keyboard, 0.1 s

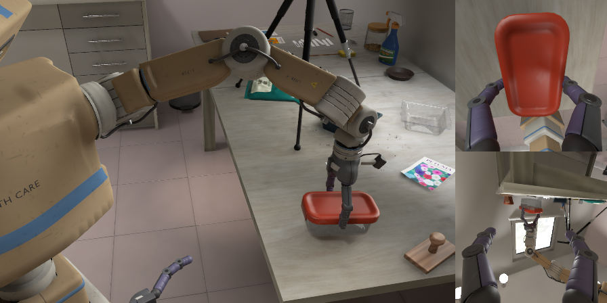R -43 652 499, 82 5 57, -57 1 82, 122, tips 0 -69 146, 0 69 146. L 255 636 710, 0 100 0, 6 0 -100, 90, tips 0 57 146, 0 -50 147. Camera 719, 0 57 83, 100 0 0

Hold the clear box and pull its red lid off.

R> d13 f3 w8 L> x15
